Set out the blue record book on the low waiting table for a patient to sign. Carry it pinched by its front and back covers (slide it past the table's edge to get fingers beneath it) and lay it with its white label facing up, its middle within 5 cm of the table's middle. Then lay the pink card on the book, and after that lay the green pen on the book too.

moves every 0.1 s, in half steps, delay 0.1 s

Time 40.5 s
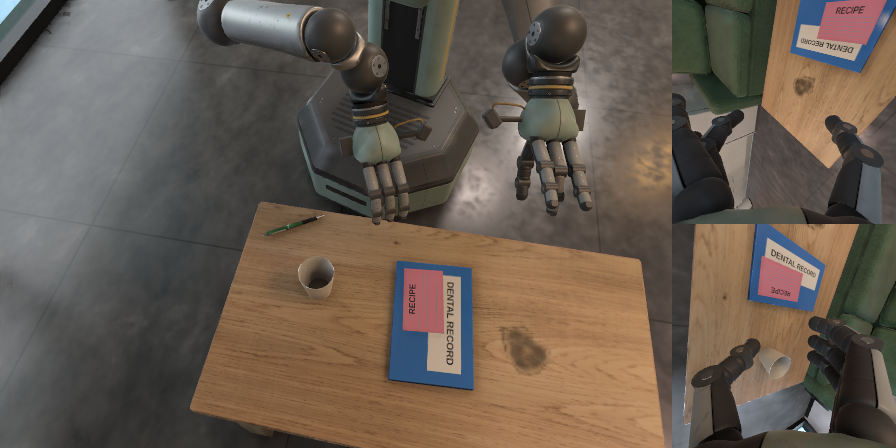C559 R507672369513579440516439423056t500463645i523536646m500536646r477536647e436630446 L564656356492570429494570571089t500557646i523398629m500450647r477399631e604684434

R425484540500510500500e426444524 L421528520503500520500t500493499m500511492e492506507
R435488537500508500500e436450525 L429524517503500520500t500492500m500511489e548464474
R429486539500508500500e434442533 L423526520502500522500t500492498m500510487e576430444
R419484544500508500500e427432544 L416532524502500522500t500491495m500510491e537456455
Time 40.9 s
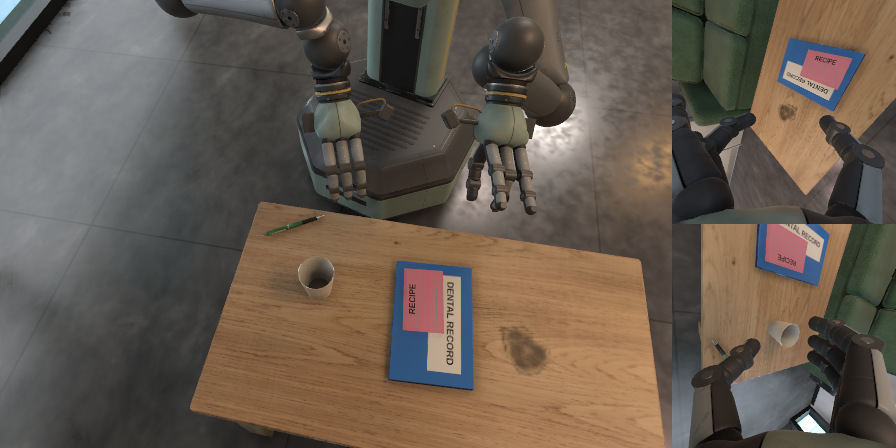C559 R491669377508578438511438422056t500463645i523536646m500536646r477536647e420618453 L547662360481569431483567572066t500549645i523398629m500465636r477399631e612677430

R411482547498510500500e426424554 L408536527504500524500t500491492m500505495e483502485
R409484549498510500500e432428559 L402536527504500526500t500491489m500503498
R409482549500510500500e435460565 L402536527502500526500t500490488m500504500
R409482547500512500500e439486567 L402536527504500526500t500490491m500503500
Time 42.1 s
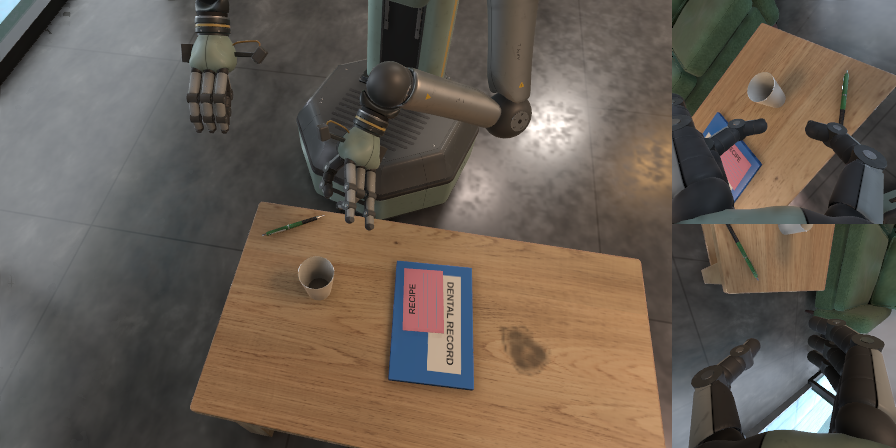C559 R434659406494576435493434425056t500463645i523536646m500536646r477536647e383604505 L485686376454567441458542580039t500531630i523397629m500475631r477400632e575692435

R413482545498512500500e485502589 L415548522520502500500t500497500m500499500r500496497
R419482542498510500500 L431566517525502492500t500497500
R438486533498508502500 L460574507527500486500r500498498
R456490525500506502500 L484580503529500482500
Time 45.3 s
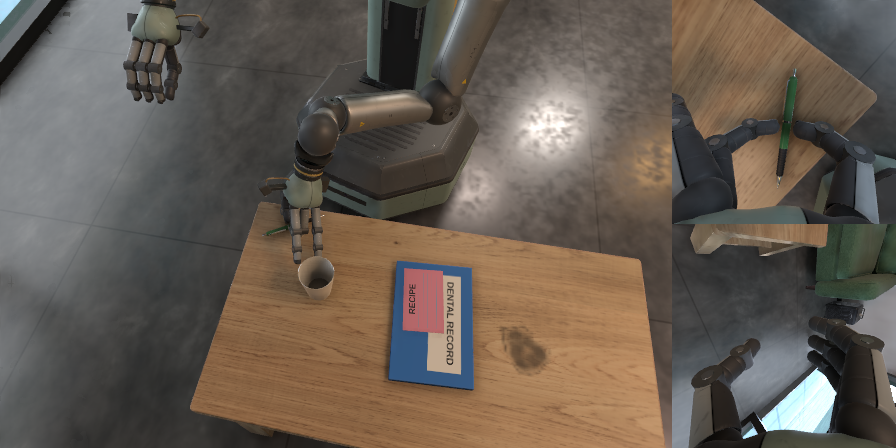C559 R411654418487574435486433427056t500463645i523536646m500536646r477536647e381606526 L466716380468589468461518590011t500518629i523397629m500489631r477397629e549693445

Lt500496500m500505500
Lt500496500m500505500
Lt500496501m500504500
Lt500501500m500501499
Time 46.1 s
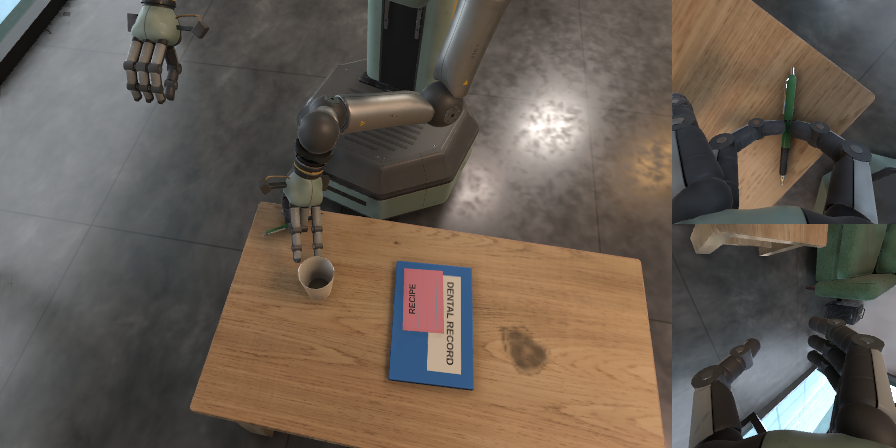C559 R411655418487574435486433427056t500463645i523536646m500536646r477536647e381606526 L466712380468589468461519590004t500515629i523401632m500494631r477402633e551692441

L500414500i500506505r500506505
L500402502500502502500i500505504m500504498r500506505
L506398498t500497498i500503502m500505497r500504503e500458424
L517404485500504500500t500496498i500502502
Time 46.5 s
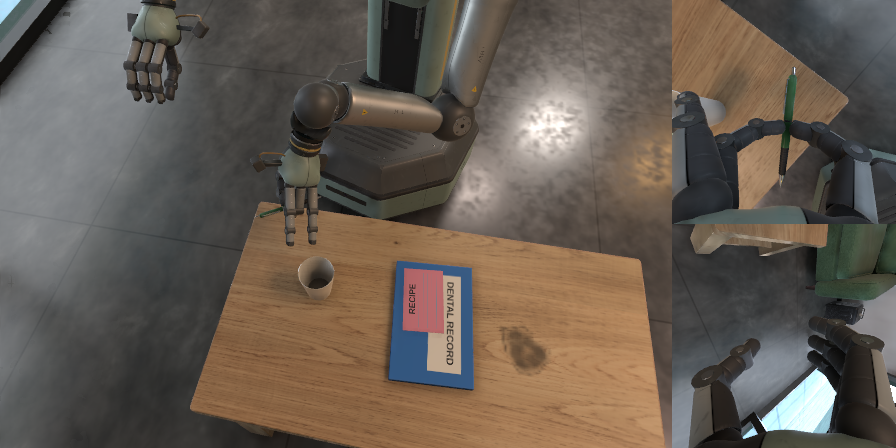C559 R411654418487574434486433427056t500463645i523536646m500536646r477536647e381606526 L467690379467589467462519591004t500515629i523407638m500494631r477409638e553685424

L534420465i500502502m500506496r500502501
L554460446t500497498i500503502m500504497
L567492431500502500500t500498499i500501500m500503498r500498499
L574508422r500495496
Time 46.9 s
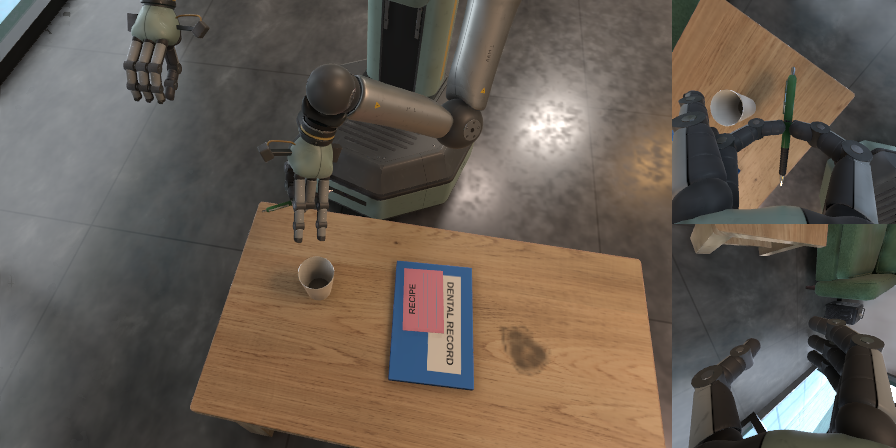C559 R411655418487574435486433427056t500463645i523536646m500536646r477536647e381606526 L477683369467589468464519591004t500515629i523410639m500494631r477413641e555682419

L573508424500502500500t500497499i500500499m500504498
L575508424t500498499i500503502m500503499r500495496
L575510426498502500500t500497498i500504502m500504498r500495496e500500502
L576510422498502498500t500498499m500503498e496496496
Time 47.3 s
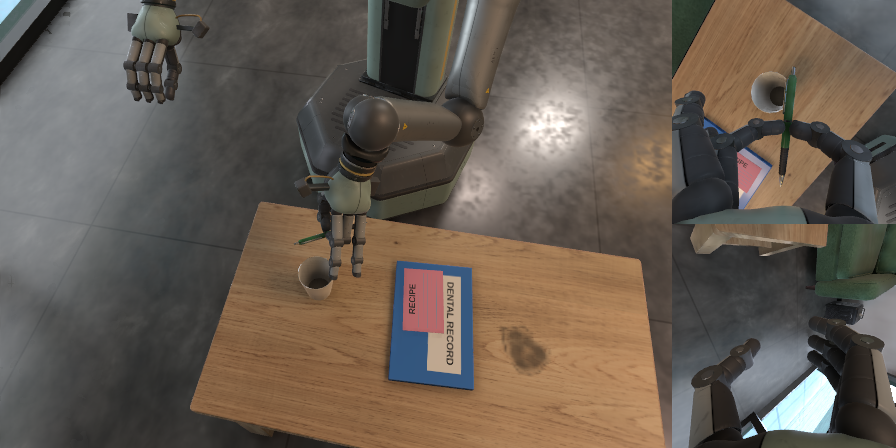C559 R411654418487574434486433427056t500463645i523536646m500536646r477536647e381605526 L492685352466589469466519592004t500515629i523412640m500493631r477412641e556683422

L573508424m500504498e488494495
L573508424m500503498e483490491
L573508426498502500500t500497498m500504497e483486485
L575508426m500503498
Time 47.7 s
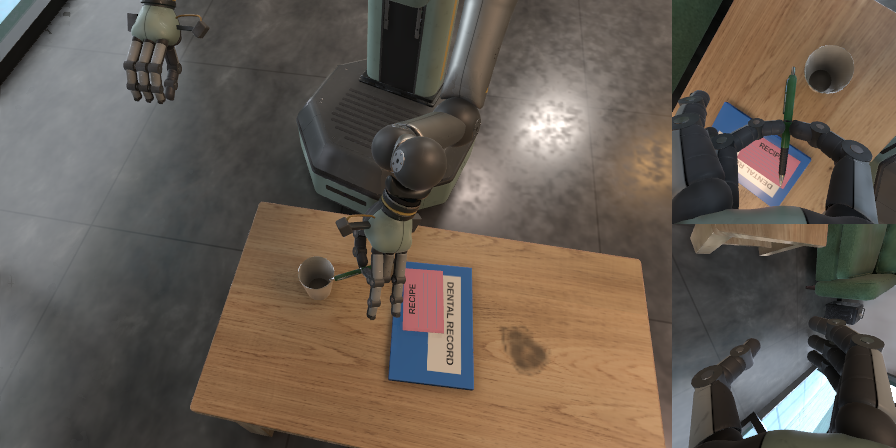C559 R411654418487574434486433427056t500463645i523536646m500536646r477536647e381605526 L508687336466589469467519592004t500515629i523414640m500493631r477412641e553681420

L575508424498502498500i500501501m500504497
L573508424i500502502m500505497r500496497
L573510424t500496498i500504503m500506497r500497498
L571514429500502500500i500506503m500507496r500498499
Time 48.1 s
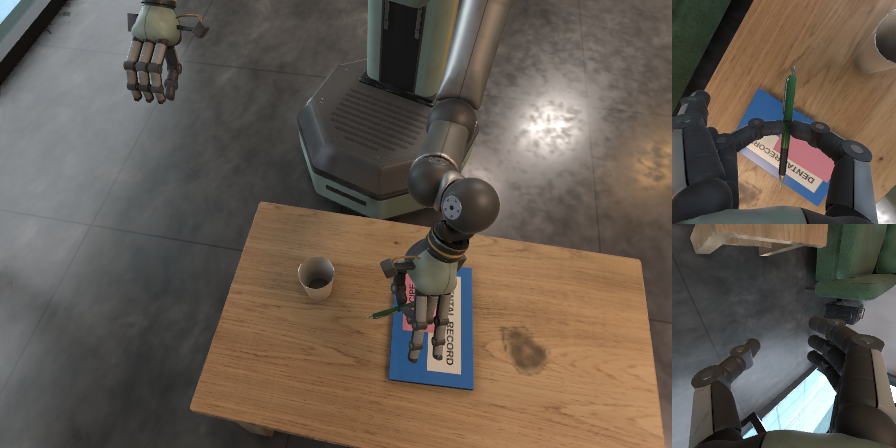C559 R411654418487574435486433427056t500463645i523536646m500536646r477536647e381606526 L523690319466589470468520593004t500515629i523415642m500493631r477412641e549675413

L565528435t500495497i500504502
L545558457i500503501r500499499
L522582478t500494497i500503501m500508496
L508584493
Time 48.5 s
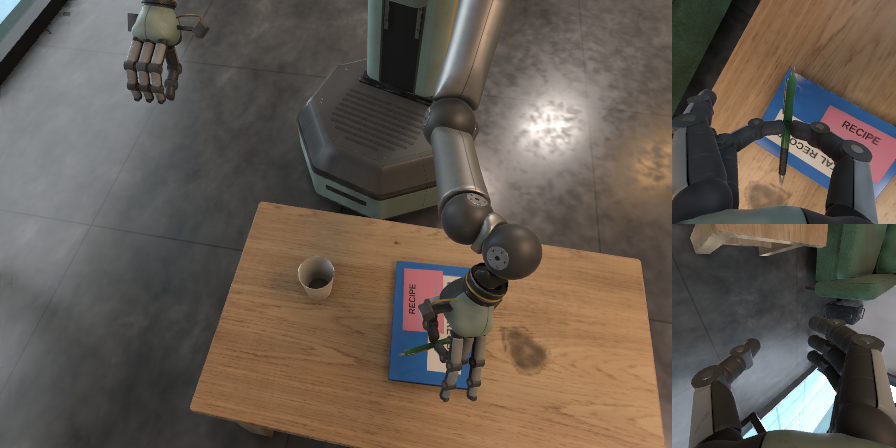C559 R411654418487574435486433427056t500463645i523536646m500536646r477536647e381606526 L533701309465589470470519593004t500515629i523420644m500493631r477411640e545670409

L502570500r500503502
L500548502r500504503
L500530504t500496498m500506497r500504502
L502510502t500497499i500497499m500505498r500498499
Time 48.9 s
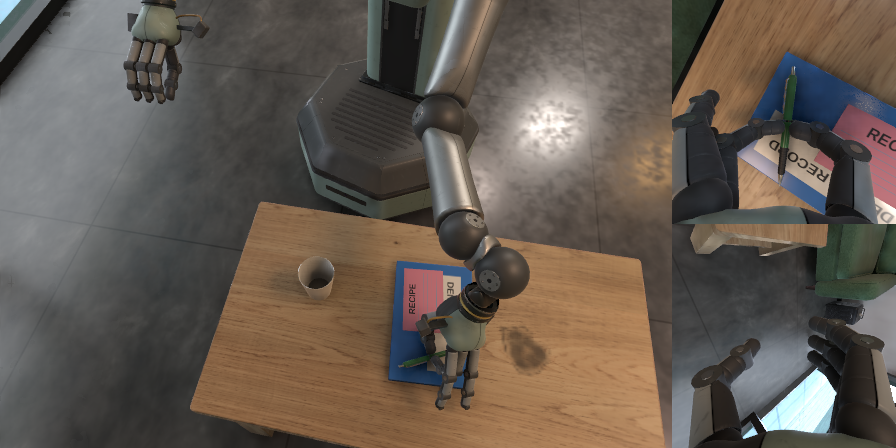C559 R411654418487574435486433427056t500463645i523536646m500536646r477536647e381605526 L533713309465589470469519593004t500514629i523422645m500493631r477414642e542671412

Li500494497r500494496
Li500493497r500491494
Li500494497r500493495
hold
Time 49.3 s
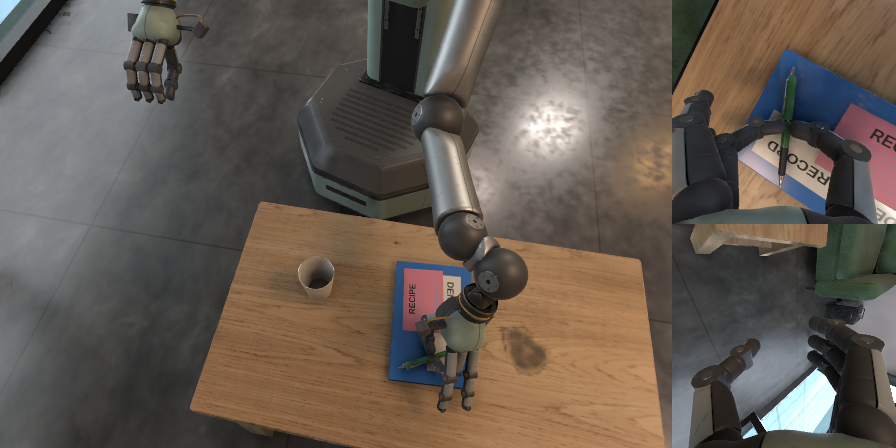C559 R411654418487574435486433427056t500463645i523536646m500536646r477536647e381605526 L534713309465589470469520593003t500515629i523414641m500493632r477409638e542671412

hold
L502498500t500497498i500498499r500497498
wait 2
Lm500504497
L502496500t500499499m500502499r500501500
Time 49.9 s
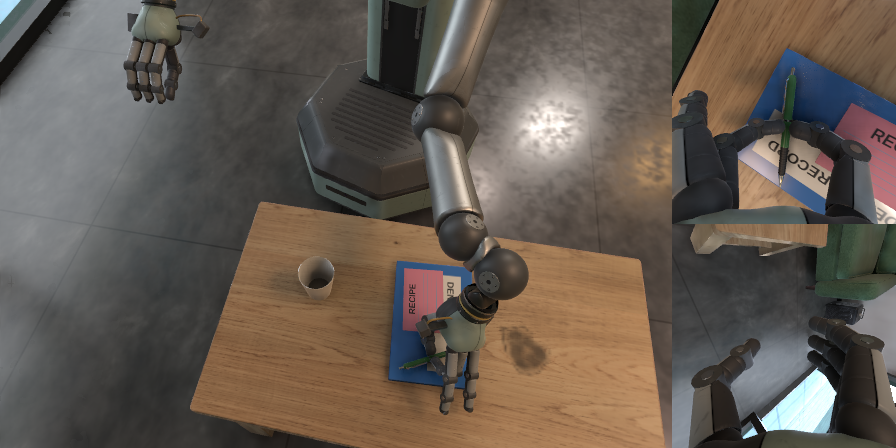C559 R411654418487574435486433427056t500463645i523536646m500536646r477536647e381605526 L534713308465589470469520593003t500515629i523412640m500493632r477406637e542671412

L502494500t500501500m500499500r500501501
L500494502
L500494502t500501500r500501501
L500492500t500503500i500494496m500494500r500497497
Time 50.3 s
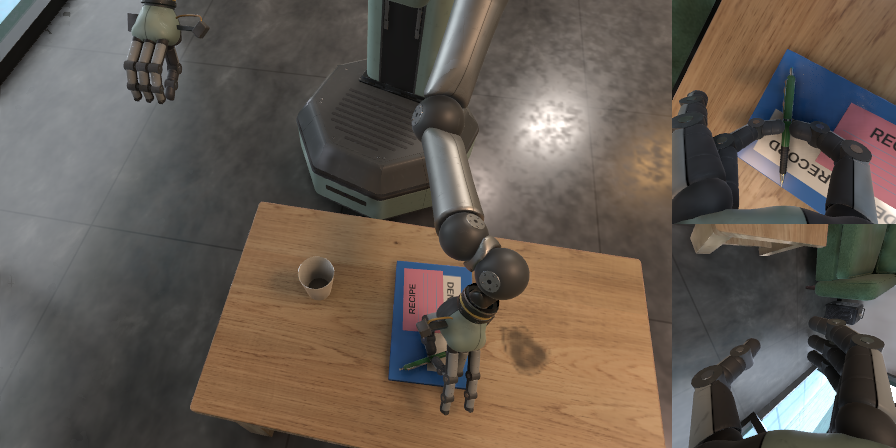C559 R411654418487574435486433427056t500463645i523536646m500536646r477536647e381605526 L534713308465589470469520593005t500515629i523412640m500493632r477407637e542671412

L502474500t500506500i500490493m500491499r500494495
L502454506498500500500t500509500i500489492m500488499r500492494
L508436525494500504500t500511501i500491493m500488499r500492493
L512424547491500511500t500512501m500488500r500493494
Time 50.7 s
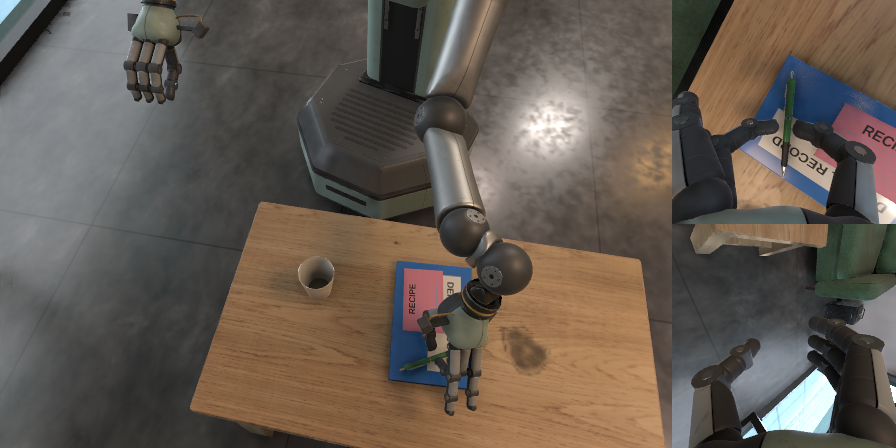C559 R411654418487575435486433427056t500463645i523536646m500536646r477536647e381605526 L534706309465588469469521593020t500521629i523402633m500483631r477403634e544673413

L515422563489500515500t500512502i500497497m500488500
L515430569487502515500m500491500
L514448557489502513500t500505500i500498498
L511466537495500508500t500502500i500497498
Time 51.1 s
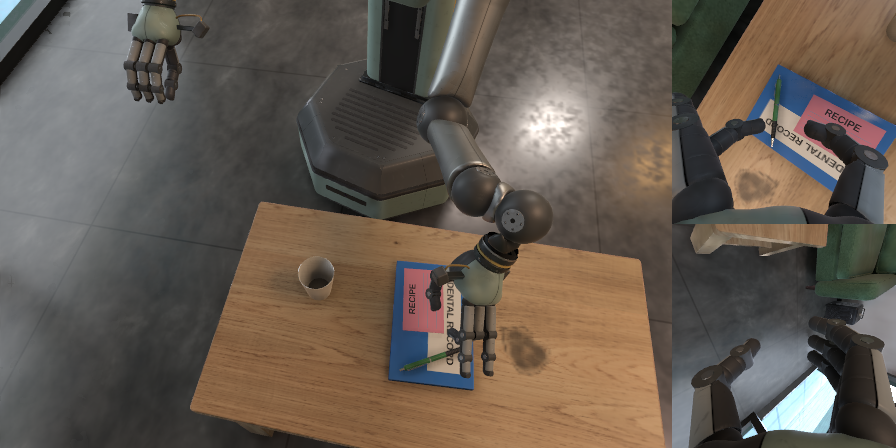C559 R411654418487574434486433427056t500463645i523536646m500536646r477536647e381606526 L537690322457581461467526591045t500533631i523400632m500470631r477397629e546680421

L505482520498500504500t500499499
L502494506t500499499
hold
hold
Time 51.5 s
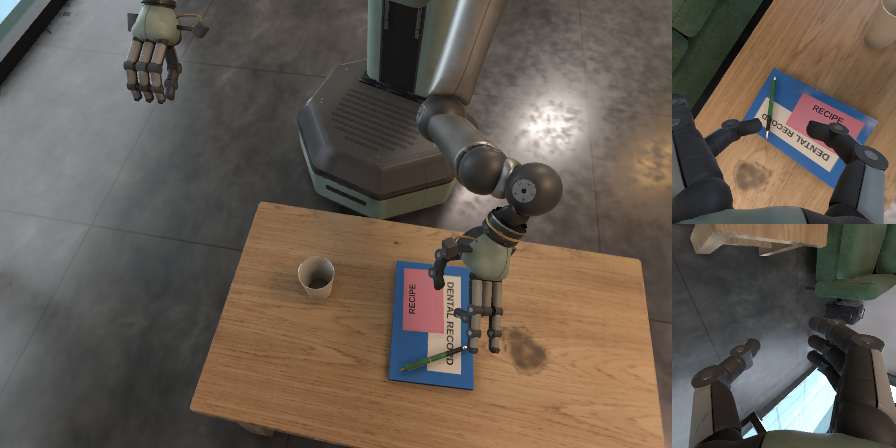C559 R411654418487574435486433427056t500463645i523536646m500536646r477536647e381606526 L538687326455580460466527590046t500533630i523398629m500469631r477397629e546681423

hold
hold
hold
hold
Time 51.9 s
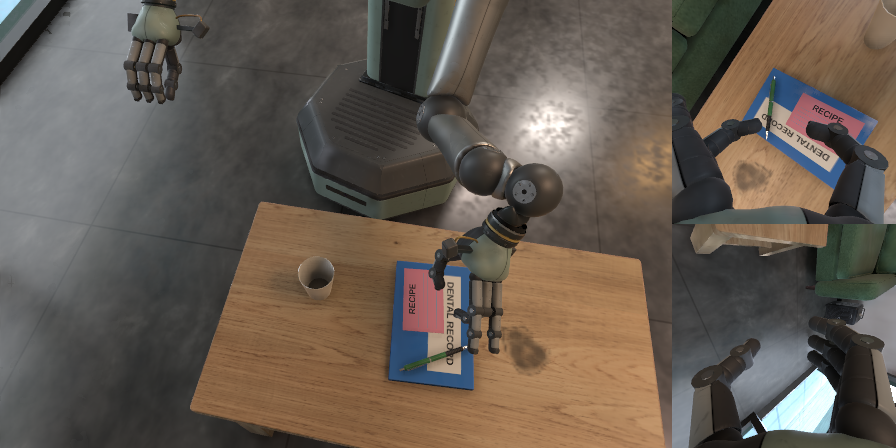C559 R411654418487574435486433427056t500463645i523536646m500536646r477536647e381606526 L538687326455580460466527590046t500533629i523398629m500469631r477397629e546681422

hold
hold
hold
hold
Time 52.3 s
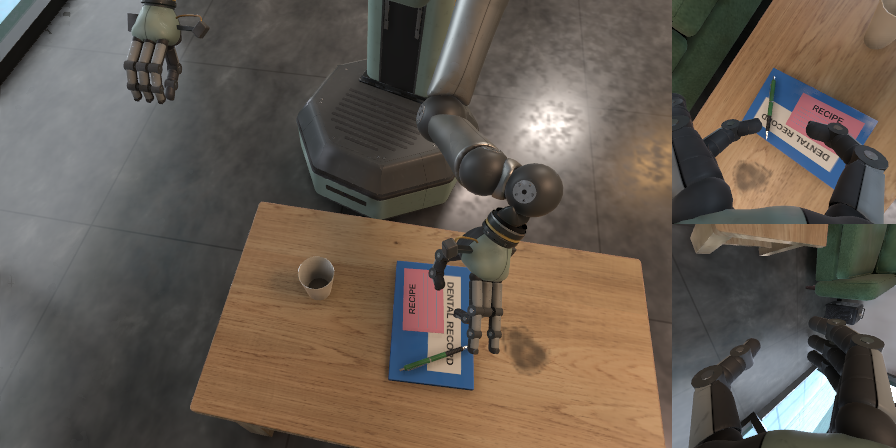C559 R411654418487574435486433427056t500463645i523536646m500536646r477536647e381606526 L538687326455580460466527590046t500533629i523398629m500469631r477397629e546681422

hold
hold
hold
hold
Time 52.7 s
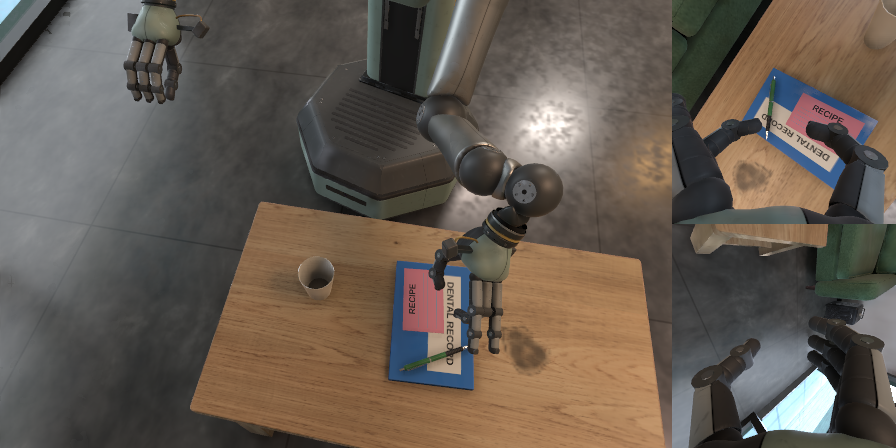C559 R411654418487574435486433427056t500463645i523536646m500536646r477536647e381606526 L538687326455580460466527590046t500533629i523398629m500469631r477397629e546681422

hold
hold
hold
hold
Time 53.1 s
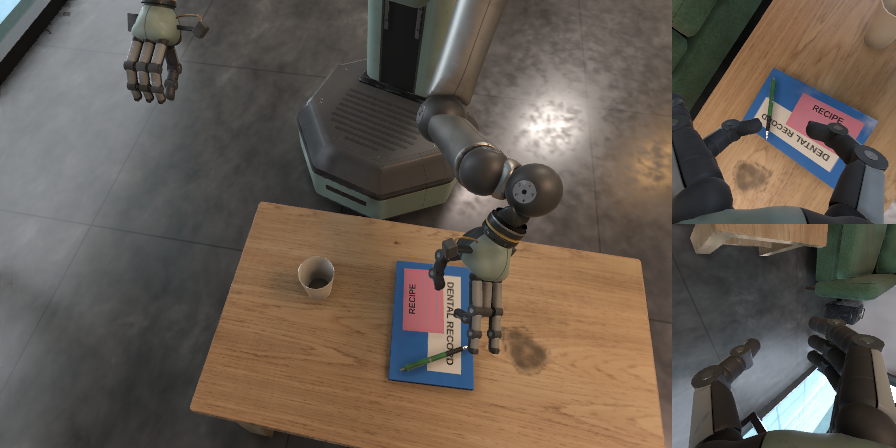C559 R411654418487574435486433427056t500463645i523536646m500536646r477536647e381606526 L538687326455580460466527590046t500533629i523398629m500469631r477397629e546681422

done
